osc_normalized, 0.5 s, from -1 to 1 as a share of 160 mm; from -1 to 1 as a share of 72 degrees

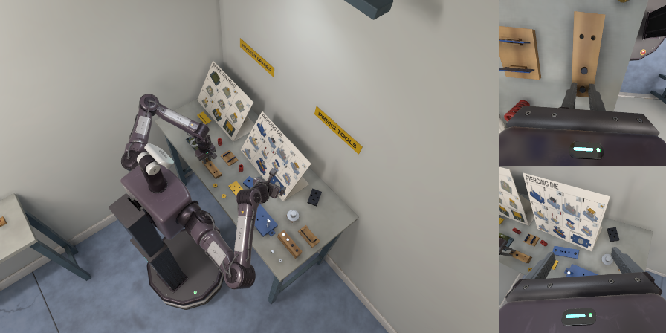R 437 -312 1208, 65 20 -73, 29 -96 0, 110. L 434 167 887, 0 -1 -100, -99 16 -1, 22. Base. Camera -188 -745 2591, 38 35 -85, 69 -72 1

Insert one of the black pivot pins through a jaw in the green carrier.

[0.000, 0.000, 0.000, 0.000, 0.000, 0.000, -1.00, -0.002, 0.002, 0.006, 0.000, 0.000, 0.000, 0.99, 0.000, 0.000, 0.000]
